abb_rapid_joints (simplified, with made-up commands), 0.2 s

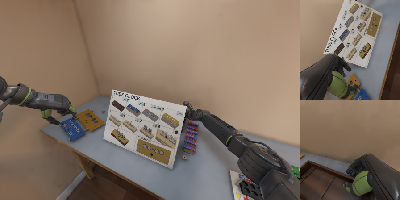R joints 73 11 -78 36 90 -28 36, 738 -32 831, 9 66 -74, 99 -13 0, 21, tips 16 28 124, 21 64 125, 4 63 125, -12 63 121, -27 62 109. L joints 91 99 -65 114 107 -76 -33, 365 428 1042, 18 19 -97, -69 72 1, 25, tips 15 -19 124, 15 -75 125, 6 -43 74, -10 -40 66, -21 -39 59. Torso joints 348. Base. Camera 110 21 1340, 84 18 -52, 21 -98 0
T_ROB_R: MoveAbsJ [72.9,11.0,-78.4,35.6,90.1,-28.5,35.8], v10, fine, tool0;
T_ROB_R: g_MoveTo 20.9;
T_ROB_R: Set_thumb [15.7,28.0,124.0];
T_ROB_R: Set_index [20.5,64.3,125.1];
T_ROB_R: Set_middle [3.6,63.4,124.7];
T_ROB_R: Set_ring [-12.2,63.0,121.2];
T_ROB_R: Set_little [-27.2,62.2,108.9];
T_ROB_L: MoveAbsJ [91.4,99.3,-64.9,114.3,107.3,-75.6,-33.4], v10, fine, tool0;
T_ROB_L: g_MoveTo 25.3;
T_ROB_L: Set_thumb [15.0,-18.8,124.4];
T_ROB_L: Set_index [15.1,-74.8,125.2];
T_ROB_L: Set_middle [6.1,-43.4,74.2];
T_ROB_L: Set_ring [-9.9,-40.1,66.2];
T_ROB_L: Set_little [-21.0,-38.9,59.4];
Set_torso [348.3];
Set_base [0.0,0.0,0.0];

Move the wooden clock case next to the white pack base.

T_ROB_R: MoveAbsJ [72.9,11.3,-78.4,35.9,90.0,-28.6,35.9], v10, fine, tool0;
T_ROB_R: g_MoveTo 23.7;
T_ROB_R: Set_thumb [15.3,23.8,124.2];
T_ROB_R: Set_index [20.5,70.0,125.4];
T_ROB_R: Set_middle [3.7,69.8,125.0];
T_ROB_R: Set_ring [-12.2,70.1,121.2];
T_ROB_R: Set_little [-27.2,71.4,108.9];
T_ROB_L: Set_thumb [14.9,-18.4,124.2];
T_ROB_L: Set_index [14.9,-75.0,125.2];
T_ROB_L: Set_middle [6.1,-43.4,74.9];
T_ROB_L: Set_ring [-9.3,-40.2,66.4];
T_ROB_L: Set_little [-20.7,-38.8,59.5];
Set_base [-0.2,-0.1,0.0];
